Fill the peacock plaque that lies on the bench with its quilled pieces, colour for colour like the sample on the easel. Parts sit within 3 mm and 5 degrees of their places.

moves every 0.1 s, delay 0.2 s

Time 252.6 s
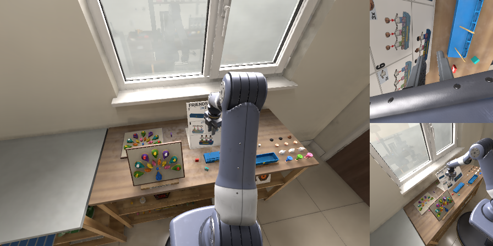C545 R547664395503600498553497415023e540551331

R564512503504496496500
R562513502504496496500
R564516501504497496500
R564518500504497496500
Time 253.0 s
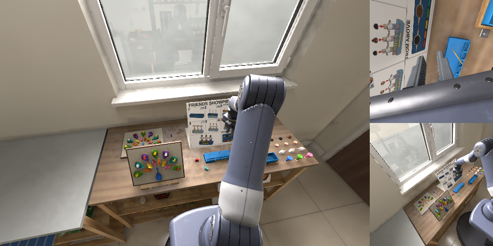C545 R575669396508600504559498419023e553556332

R562521499504498497500
R559524498503498498500
R556525498502499498500
R547522498
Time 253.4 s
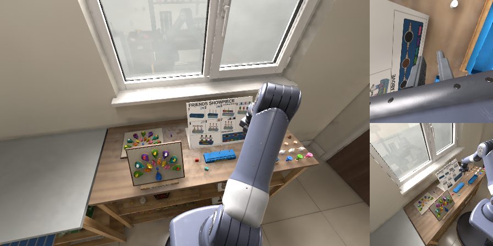C545 R603677396512599509562500422023e568565334

R537519498
R522513498
R511506499
R504502499
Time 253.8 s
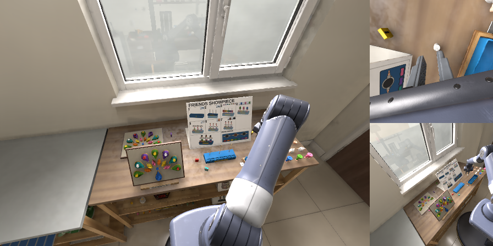C545 R622687395513599511563500422023e578575335

R501500499
hold
hold
hold
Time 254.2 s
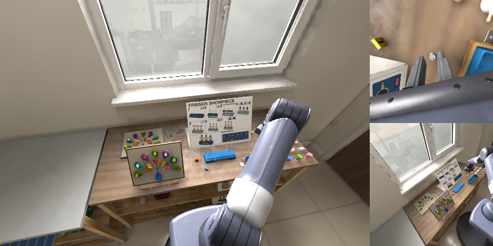C545 R624688395513599511563500422023e579576335

R499499500
R498499500
R497499499
hold
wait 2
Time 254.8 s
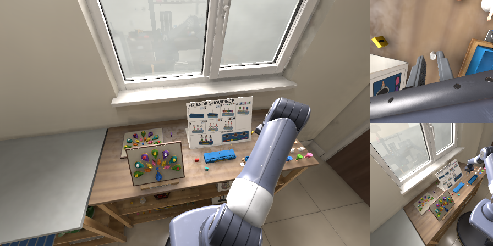C545 R623688395513599511563500422023e578575335

R501507500
R501514500
R501514499
R500509499
hold
